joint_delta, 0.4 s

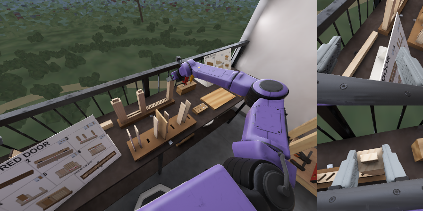R joints 113 59 61 82 79 45 5, 701 -380 1048, 70 10 -71, 15 -99 0, 41. L joints 125 98 74 102 111 80 -82, 490 396 1179, 52 -69 -49, -84 -53 -15, 94. Torso joints 767. Base. Camera 123 -32 1482, 62 -27 -73, -40 -92 0

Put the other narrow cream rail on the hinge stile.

R489500498500498485509490 B500500500
